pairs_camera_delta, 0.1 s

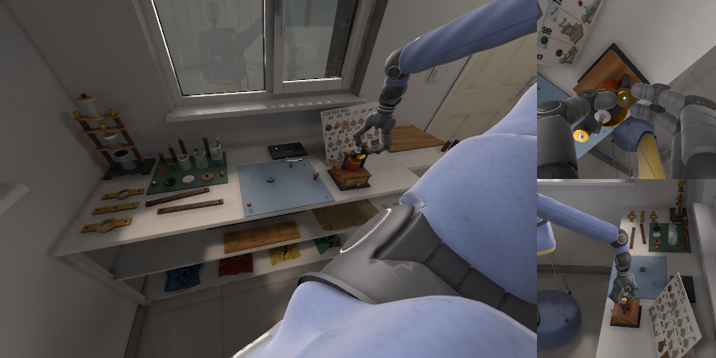R 466 -136 835, 0 75 66, 81 39 -45, 17, tips 0 -24 159, 15 15 160, -15 16 161. Base. Camera 627, 0 -75 -66

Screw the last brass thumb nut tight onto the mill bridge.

position x=+0 y=+0 z=+1 rotation rx=+0.0 ry=+9.0 rz=+8.0 grip=-17 thumb thumb_x=+0 thumb_y=+9 thumb_z=-4 index index_x=+0 index_y=-5 index_z=-3 middle middle_x=+0 middle_y=-6 middle_z=-4 | base forward=+0 left=+0 turn_left=+0.0
